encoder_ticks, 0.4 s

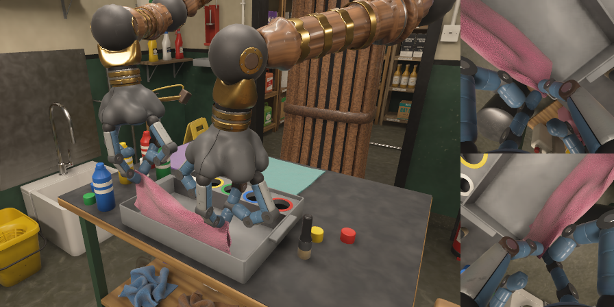R joints 20 61 -74 58 63 -83 35, 832 -95 147, 0 12 -99, 100 0 0, 1, tips 0 1 172, 34 0 132, 1 21 181, -34 0 132. L joints 18 64 -81 50 70 -76 30, 847 117 112, 0 -12 -99, -100 1 0, 0, tips 0 16 182, 35 0 132, 0 -3 172, -34 0 132. Torso joints 503. Base. Camera 1231 398 428, -77 -52 -37, -56 83 0
2270,2742,1211,2708,2760,1103,2441,1,0,1,172,34,0,132,1,21,181,-34,0,132,2257,2773,1130,2612,2845,1185,2386,0,0,16,182,35,0,132,0,-3,172,-34,0,132,503,0,0,2048

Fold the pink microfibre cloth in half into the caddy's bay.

2282,2731,1206,2730,2752,1102,2450,0,0,4,170,34,0,133,0,8,175,-34,0,133,2261,2768,1127,2620,2840,1187,2391,0,0,4,175,35,0,132,0,3,169,-34,0,133,503,0,0,2048
